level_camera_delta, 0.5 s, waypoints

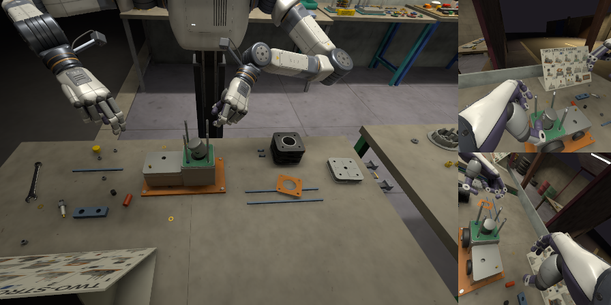R -276 354 425, 13 99 -11, 75 -17 -64, 51, tips 15 13 125, 24 80 126, 6 80 126, -10 40 66, -21 40 60. L -28 389 501, -61 78 -17, -10 14 99, 32, tips 16 -15 108, 16 -80 109, 6 -43 74, -10 -40 66, -21 -39 59. Base. Camera 626, 3 72 69, 100 -5 0

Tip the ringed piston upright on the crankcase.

R500500500500500500501t500500500i500500500m500501500r500500500l499500499 L488601510501490500501t500500500i500501500m500500500r500500500l500500500 B500500500
